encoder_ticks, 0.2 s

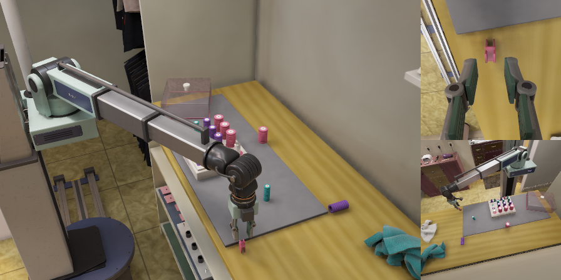R joints 63 90 212 212 0 -91 34, 446 -788 935, 0 1 -100, 99 -13 0, 30. Torso joints 668. Base. Camera 71 -1564 1854, 29 77 -57, 93 -37 -3
2769,3075,212,212,2050,1018,2434,30,668,0,0,2048

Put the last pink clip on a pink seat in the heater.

2769,3074,212,212,2049,1021,2434,30,668,0,0,2048
